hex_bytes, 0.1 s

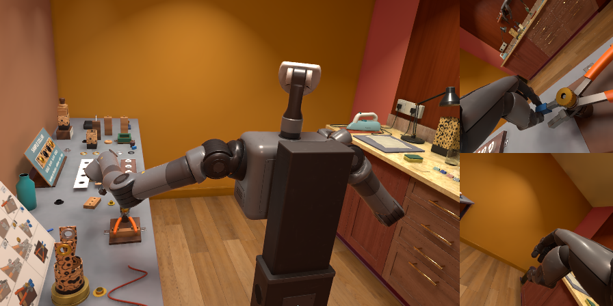R 471 500 1574, -6 82 57, -7 -58 81, 26, tips 16 25 124, 25 68 124, 6 68 124, -13 40 66. L -373 753 1326, 1 96 27, -89 13 -44, 1, tips 16 -35 124, 25 -59 125, 6 -45 66, -13 -42 59. Base. Camera 809, 3 34 94, 100 -9 0

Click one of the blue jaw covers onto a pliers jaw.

800800800800800800BB5800800800800800800800800800800800800800800800800800800FFF800800800800800800800800800800800800800800800
